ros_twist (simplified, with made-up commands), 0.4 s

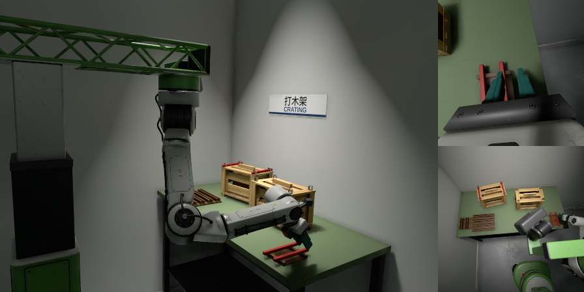R 706 -262 869, 60 0 -80, 1 -100 1, 29. Base. Camera -127 -1003 1355, 53 84 -14, 85 -53 3

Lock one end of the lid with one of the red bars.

twist: {linear: {x: 0.000, y: 0.000, z: 0.000}, angular: {x: 0.00, y: 0.00, z: 0.00}}
gripper: {position: 0.029}
cmd_vel: {linear: {x: -0.150, y: 0.089}, angular: {z: 0.000}}
